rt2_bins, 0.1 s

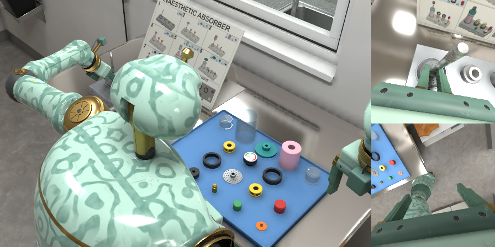R 331 -279 361, 0 0 -100, -5 -100 0, 110. L 351 732 64, 61 9 -79, 16 -99 0, 17. Base. Camera -208 -497 993, 44 61 -66, 81 -58 0

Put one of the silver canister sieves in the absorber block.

0 128 128 128 128 128 128 0 128 128 127 128 128 128 237 128 128 128
